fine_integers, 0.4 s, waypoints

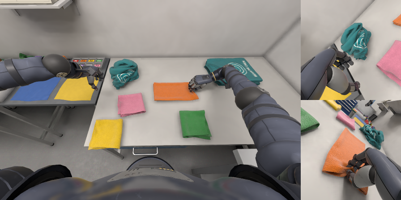R 604 -296 837, 0 27 -96, 0 96 27, 0, tips 18 47 119, 23 61 125, 4 59 123, -12 57 122, -28 59 110. L 515 269 1003, 0 0 -100, -98 18 0, 46, tips 15 -16 125, 21 -78 126, 4 -78 125, -13 -78 122, -28 -80 110. Base. Head 0 56. Camera 121 0 1432, 56 0 -83, 0 -100 0
60432,-29642,83714,-47,31113,4319,0,1767,4684,11930,2271,6056,12465,388,5931,12336,-1235,5733,12181,-2768,5909,10953,51494,26936,100253,20158,-24061,44,4639,1483,-1627,12465,2112,-7751,12556,412,-7779,12548,-1263,-7800,12156,-2794,-7983,10952,0,0,0,-14,9763

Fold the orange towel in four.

60461,-29455,83714,-58,31063,4638,0,2088,7384,10317,2022,3809,11549,434,4864,11961,-1235,5490,12182,-2770,5698,10954,51522,26950,100223,20153,-24059,43,4649,1487,-1610,12465,2106,-7691,12557,415,-7741,12544,-1259,-7785,12159,-2787,-7969,10950,0,0,-3,-14,9758
